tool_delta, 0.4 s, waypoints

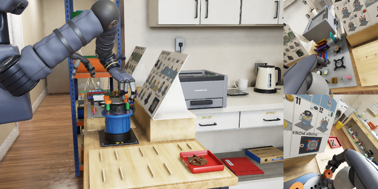R -65 254 1158, 3 100 -1, 80 -3 -60, 18, tips 15 29 124, 24 63 126, 6 63 125, -10 42 56, -22 42 51. L -321 206 1516, 0 100 0, -85 0 -53, 96, tips 15 12 123, 21 -106 124, 4 -106 125, -13 -107 122, -28 -104 102. Base. Camera 446, 0 20 98, 100 1 0

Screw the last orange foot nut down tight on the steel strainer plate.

R501500500498497595485t503512497i498493498m500494499r500500500l501499501 L500499500500500500500 B500500500
